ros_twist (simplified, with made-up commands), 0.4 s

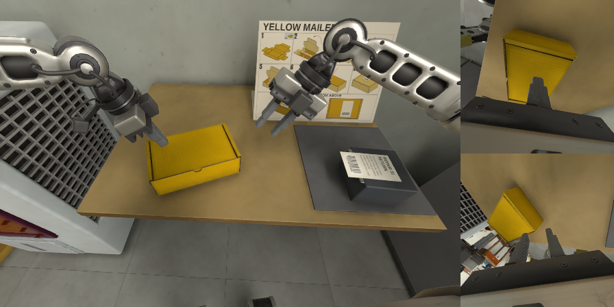R 444 -133 140, -3 52 -86, -22 -84 -50, 35. L 447 123 116, 8 -31 -95, 97 23 0, 0. Base. Head -6 50. Camera 116 -8 443, 64 -7 -77, -11 -99 0

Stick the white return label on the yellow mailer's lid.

right_twist: {linear: {x: -0.051, y: -0.091, z: 0.026}, angular: {x: -0.68, y: 0.09, z: 0.03}}
right_gripper: {position: 0.035}
left_twist: {linear: {x: 0.038, y: 0.071, z: 0.011}, angular: {x: 0.00, y: 0.02, z: 0.00}}
left_gripper: {position: 0.000}
cmd_vel: {linear: {x: 0.000, y: 0.000}, angular: {z: 0.000}}
head: {pan: 0.00, tilt: 0.00}
